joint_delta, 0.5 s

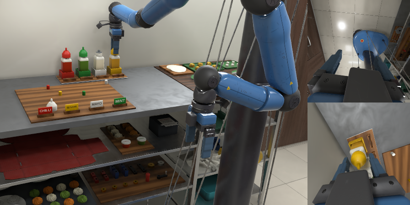R joints 81 51 43 0 -94 105, 178 -834 143, 0 0 -100, 10 100 0, 58. L joints 0 -33 145 0 -112 0, 222 216 114, 0 0 -100, 0 -100 0, 94. Torso joints 753. Base. Camera 779 1113 673, -37 -85 -38, -92 38 7

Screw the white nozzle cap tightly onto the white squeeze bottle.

R440444710499363457500 L501502499500499499500 B500500500
